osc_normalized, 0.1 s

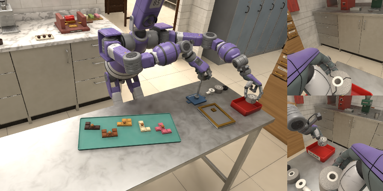R 481 217 189, -16 44 -88, 94 34 0, 49, tips 15 15 124, 24 80 125, 6 79 125, -10 43 56. L 684 454 92, 36 -30 -88, -65 -76 0, 49, tips 14 -14 125, 24 -79 125, 6 -78 125, -11 -42 56. Base. Camera 1281 -691 833, -68 44 -58, 49 87 8

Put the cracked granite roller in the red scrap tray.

[0.000, 0.000, 0.000, 0.000, 0.000, 0.000, 0.29, 0.000, 0.000, 0.000, 0.000, 0.000, 0.000, 0.000, 0.000, 0.000, 0.000, 0.000, 0.000, -0.005, -0.003, -0.003, 0.000, 0.000, 0.000, 0.29, 0.000, 0.000, 0.000, 0.000, 0.000, 0.000, 0.000, 0.000, 0.000, 0.000, 0.000, 0.000, 0.000, 0.000, 0.000]
